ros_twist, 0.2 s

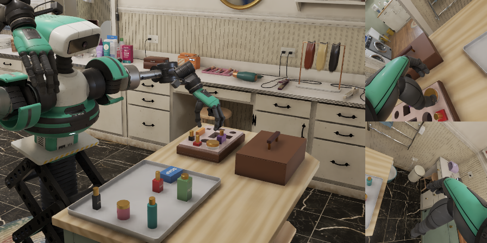R 464 -354 429, 0 0 -100, 98 -21 0, 96, tips 15 -12 123, 21 106 124, 4 106 125, -13 107 122, -28 104 102. L 487 311 150, 3 1 -100, -98 -18 -3, 53, tips 15 -13 124, 24 -81 125, 7 -81 125, -10 -40 65, -22 -40 58. Base. Camera 1370 -953 691, -59 74 -32, 78 63 1

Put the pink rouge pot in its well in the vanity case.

right_twist: {linear: {x: 0.000, y: 0.000, z: 0.000}, angular: {x: 0.00, y: 0.00, z: 0.00}}
right_gripper: {position: 0.096}
right_thumb: {thumb_x: 0.000, thumb_y: 0.000, thumb_z: 0.000}
right_index: {index_x: 0.000, index_y: 0.000, index_z: 0.000}
right_middle: {middle_x: 0.000, middle_y: 0.000, middle_z: 0.000}
right_ring: {ring_x: 0.000, ring_y: 0.000, ring_z: 0.000}
right_little: {little_x: 0.000, little_y: 0.000, little_z: 0.000}
left_twist: {linear: {x: 0.027, y: -0.238, z: 0.023}, angular: {x: -0.02, y: 0.04, z: 0.01}}
left_gripper: {position: 0.053}
left_thumb: {thumb_x: 0.000, thumb_y: 0.000, thumb_z: 0.000}
left_index: {index_x: 0.000, index_y: 0.000, index_z: 0.000}
left_middle: {middle_x: 0.000, middle_y: 0.000, middle_z: 0.000}
left_ring: {ring_x: 0.000, ring_y: 0.000, ring_z: 0.000}
left_little: {little_x: 0.000, little_y: 0.000, little_z: 0.000}
cmd_vel: {linear: {x: 0.000, y: 0.000}, angular: {z: 0.00}}
